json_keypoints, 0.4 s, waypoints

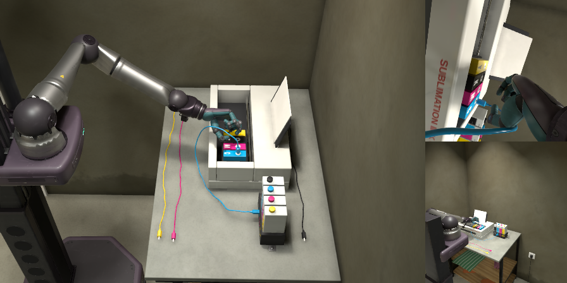R 644 178 179, 51 -74 -44, 84 55 5, 13, tips 17 27 106, 17 67 108, 6 44 74, -10 40 66, -21 39 59. Base. Camera 556 -1031 1448, 1 69 -73, 100 -1 0
{"arm": {"points": [583.3, 266.7, 232.4, 630.7, 169.2, 178.5, 658.0, 187.1, 180.0], "thumb": [17.3, 27.5, 106.1], "index": [17.2, 66.8, 107.8], "middle": [6.5, 43.6, 74.2], "ring": [-10.1, 40.2, 65.7], "little": [-21.5, 38.8, 59.3]}, "base": [0.0, 0.0, 0.000]}

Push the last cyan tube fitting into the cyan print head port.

{"arm": {"points": [583.8, 268.4, 280.3, 622.7, 179.4, 207.8, 650.5, 197.6, 208.0], "thumb": [16.7, 27.3, 106.3], "index": [17.1, 66.6, 107.8], "middle": [6.5, 44.1, 73.6], "little": [-21.1, 38.9, 59.0]}}
